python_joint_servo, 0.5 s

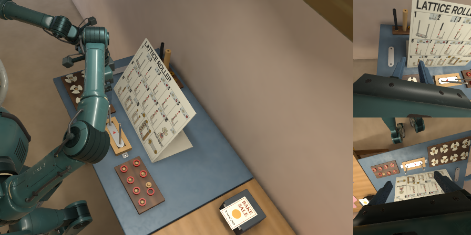R joints 131 10 -100 77 -50 97 -114, 416 4 339, 0 0 -100, 0 100 0, 110. L joints 124 66 -115 117 -103 54 42, 530 258 224, 68 -18 -71, -26 -97 0, 34. Torso joints 318. Base. Camera 203 -641 1131, 39 45 -81, 86 -50 13
right.servo_j([2.293, 0.168, -1.742, 1.345, -0.871, 1.697, -1.981])
right.gripper.move(0.110)
left.servo_j([2.165, 1.149, -2.004, 2.033, -1.798, 0.941, 0.727])
left.gripper.move(0.034)
torso.move(0.318)
base.move(0.000, 0.000, 0.000)

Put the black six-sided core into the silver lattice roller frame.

right.servo_j([2.297, 0.175, -1.740, 1.356, -0.869, 1.696, -1.977])
left.servo_j([2.169, 1.150, -2.002, 2.040, -1.799, 0.946, 0.732])
base.move(0.109, 0.043, 0.003)
